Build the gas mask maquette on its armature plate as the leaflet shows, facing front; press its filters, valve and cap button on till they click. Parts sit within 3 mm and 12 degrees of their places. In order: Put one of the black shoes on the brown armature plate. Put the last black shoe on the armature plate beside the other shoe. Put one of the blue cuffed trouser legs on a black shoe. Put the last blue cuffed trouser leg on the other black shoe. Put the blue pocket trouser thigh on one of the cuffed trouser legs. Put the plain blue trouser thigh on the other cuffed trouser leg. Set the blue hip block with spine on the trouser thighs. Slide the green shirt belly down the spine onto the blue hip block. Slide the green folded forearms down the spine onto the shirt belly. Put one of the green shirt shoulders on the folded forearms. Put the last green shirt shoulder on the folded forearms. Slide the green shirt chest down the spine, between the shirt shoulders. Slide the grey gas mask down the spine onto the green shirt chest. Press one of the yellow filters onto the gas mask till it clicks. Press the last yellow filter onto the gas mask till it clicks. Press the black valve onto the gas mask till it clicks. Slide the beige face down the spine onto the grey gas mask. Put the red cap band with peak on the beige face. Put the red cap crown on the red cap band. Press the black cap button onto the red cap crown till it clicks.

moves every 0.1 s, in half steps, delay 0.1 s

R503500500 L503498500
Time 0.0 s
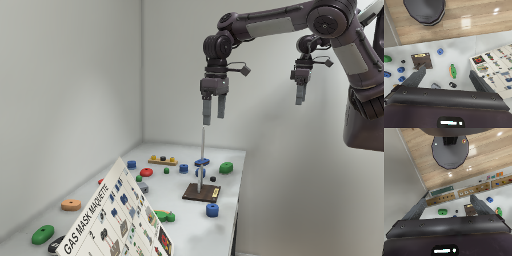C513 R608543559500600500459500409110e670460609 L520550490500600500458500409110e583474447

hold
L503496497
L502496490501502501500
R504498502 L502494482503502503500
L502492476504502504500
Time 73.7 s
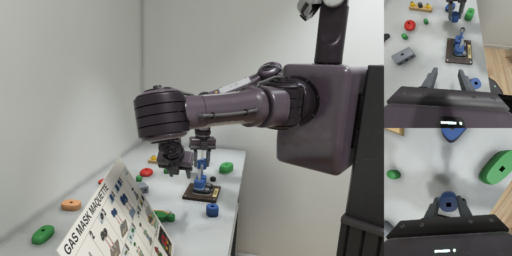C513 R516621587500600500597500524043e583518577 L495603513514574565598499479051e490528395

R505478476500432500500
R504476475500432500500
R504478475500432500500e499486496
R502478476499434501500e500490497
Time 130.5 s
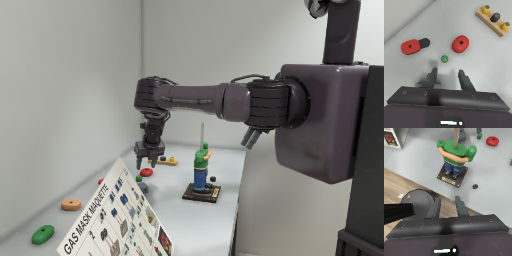C513 R556587550452587485469500595035e663516560 L455617565477588542588500548052e477529464

L478528518504488502500
L494526505
L500516497
hold
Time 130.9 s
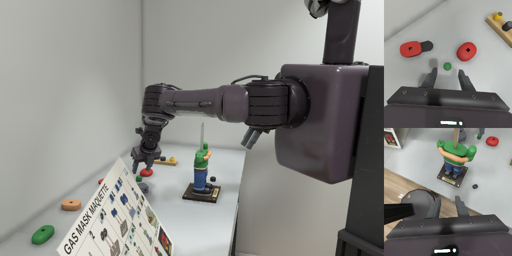C513 R556587550452587485469500595035e663516560 L451623569473587542584500554052e481534470

hold
hold
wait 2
L502500496
L500500494
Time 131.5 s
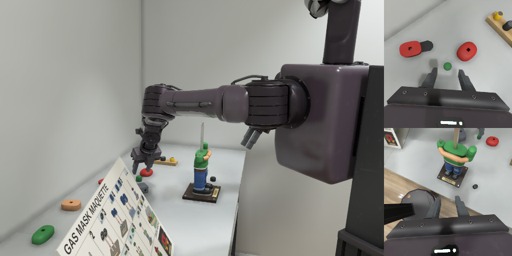C513 R556587550452587485469500595035e663516560 L451623569473587542584500554052e481534470

hold
hold
hold
L497512506
L492526515
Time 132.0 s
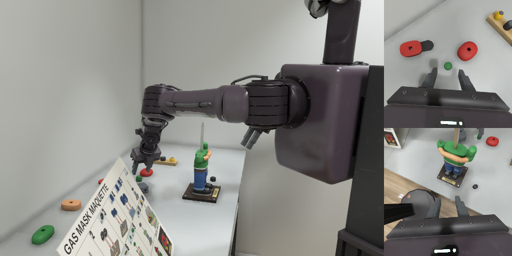C513 R556587550452587485469500595035e663516560 L451623569473587542584500554052e481534470

L491530517
L491526514500498500500
L494522508
L497518506500500500460
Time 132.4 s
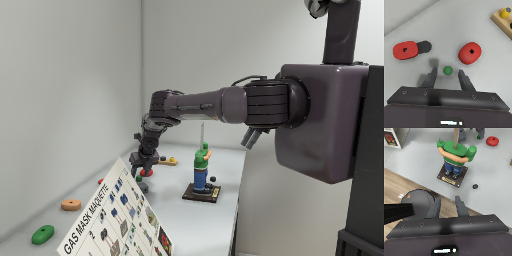C513 R556587550452587485469500595035e663516560 L449629572473587542584500555052e486539476

L497510503501500501460
L500504500501500501460
hold
L502498496500500500462
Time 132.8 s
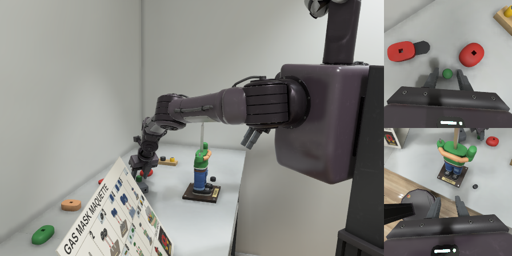C513 R556587550452587485469500595035e663516560 L448633574473587542584500555038e489542478

hold
hold
hold
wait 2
L505474493500502500500
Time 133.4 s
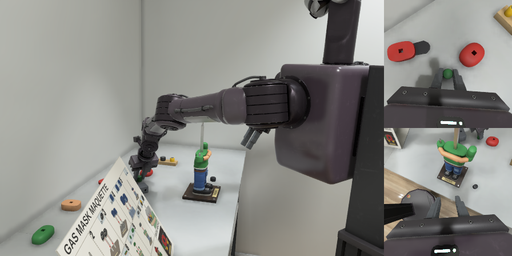C513 R556587550452587485469500595035e663516560 L448633574473587542584500555024e489542479

L512450489500504500500
L531438471499510499500
L553438454496518498500e455448443
L567436443496524498500e457444436
